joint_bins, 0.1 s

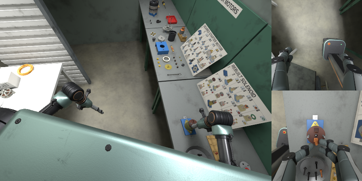R joints -13 18 109 15 -90 72, 372 -323 928, 9 -4 -99, 41 -91 7, 13, tips 0 -17 145, 12 15 146, -12 12 146. L joints -27 44 123 38 -88 113, 293 359 979, 0 0 -100, 0 -100 0, 126, tips 0 75 145, 12 -74 147, -12 -74 147. Torso joints 915. Base. Camera 117 17 1660, 49 12 -86, 25 -97 0

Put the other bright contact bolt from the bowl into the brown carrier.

128 128 128 128 128 128 33 128 128 128 128 128 128 128 128 128 128 128 128 128 128 128 255 128 128 128 128 128 128 128 128 128 128 128 128 128
